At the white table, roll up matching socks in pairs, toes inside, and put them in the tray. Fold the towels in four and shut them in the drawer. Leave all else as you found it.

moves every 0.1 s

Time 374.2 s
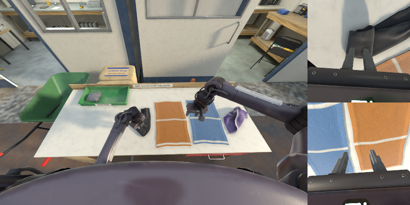C555 R562656332500600509400499504050e613569276 L471688325506600507559491580020e439626239 E500554

L489501484511505492500
L490501485511504492500
L492501487508503493500
L494500491506503495500
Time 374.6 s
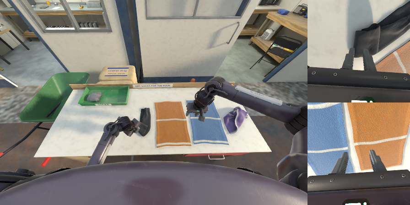C555 R562656332500600509400499504050e614569276 L468688319518596521562472574020e429624226 E500554

hold
hold
hold
hold
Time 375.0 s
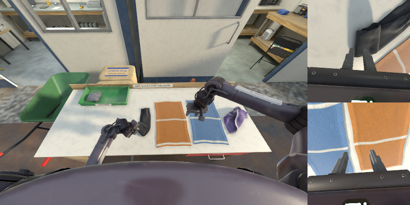C555 R562656332500600509400499504050e613569276 L467688318521595523562469572020e427624224 E500554

L499499498
hold
R499500499 Le505502500
R499503499e498506502 L499499499e507506500
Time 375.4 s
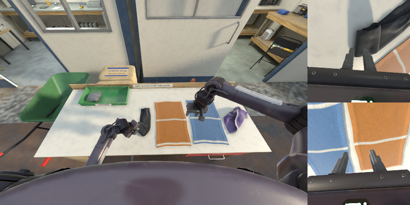C555 R562656332500600509400499505050e613569276 L467688318520595523562469572020e427624224 E500554

R499508499e498510502 Le508510500
R500511499e498513502 Le510514501
R500514499e499515502 Le513517501
R499516499e499518502 Le517520501
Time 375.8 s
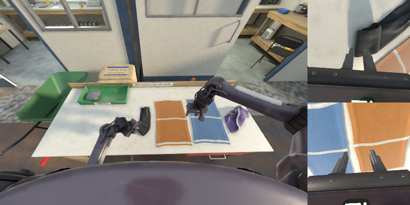C555 R562656332500600509400499505050e613569276 L467683318520595523562469572020e431624223 E500554

R499517499500500500500e498519502 Le520521502
R499517498e499519502 Le523521503
R499516499e499518502 Le525519504
R500514499e499516502 Le525517504
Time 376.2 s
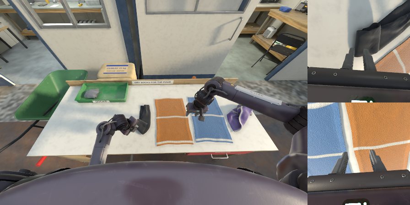C555 R562656332500600509400499505050e613569277 L467674318520595524562469572020e441625223 E500554

R500512499e499513501 L500500500e522513504
R499508499e499510501 Le517509504
R499504499 L499500499
hold
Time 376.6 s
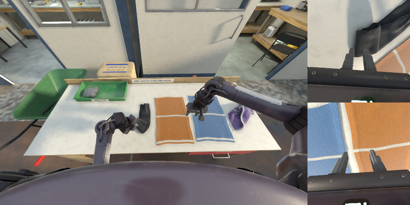C555 R562656332500600509400499504050e613569276 L467670318520595523562469572020e448625223 E500554

hold
hold
hold
L501503500499500501528
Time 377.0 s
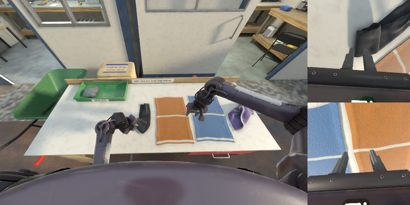C555 R562656332500600509400499505050e613569277 L467671318520595523562469572020e448625224 E500554

L503506500
L505509501498500502500
L506511501497500503500
L506512502496499503500
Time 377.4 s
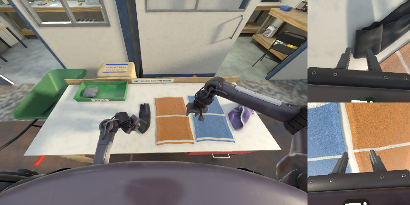C555 R562656332500600509400499505050e613569277 L469675319517596520563474573043e442626226 E500554

L506513502496499502500
L506513502498500502500
L504513501499500502500
L502514500
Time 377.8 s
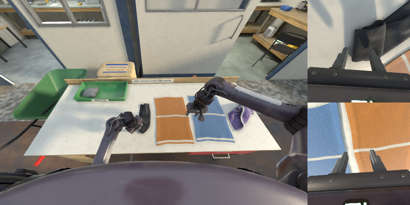C555 R562656332500600509400499504050e613569276 L472681320513598516563479574048e437626231 E500554

L501514500
L500512500
L500508500
L500504500
